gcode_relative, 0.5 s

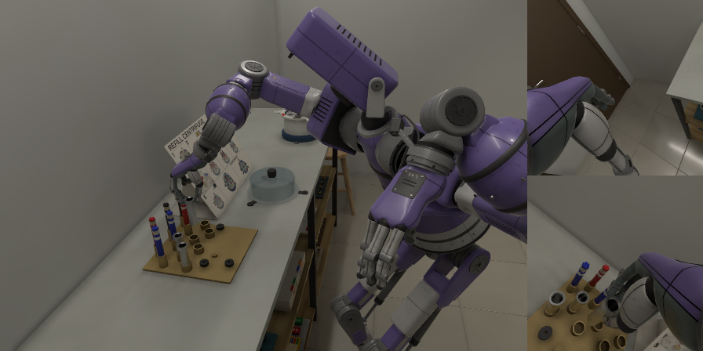R 569 -176 193, 1 0 -100, 88 -48 1, 22, tips 15 27 124, 24 65 125, 5 65 125, -10 43 56. L 330 400 340, 0 0 -100, -92 -39 0, 96, tips 15 12 123, 21 -106 124, 4 -106 125, -13 -107 122. Base. Camera 634 806 731, -25 -86 -45, -95 31 -7

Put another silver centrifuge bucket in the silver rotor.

T1 G91 G1 X0.1 Y-0.2 Z0.6 A0.0 B0.0 C0.0 S7.9
M100 (base) -9.8 -9.1 -0.9
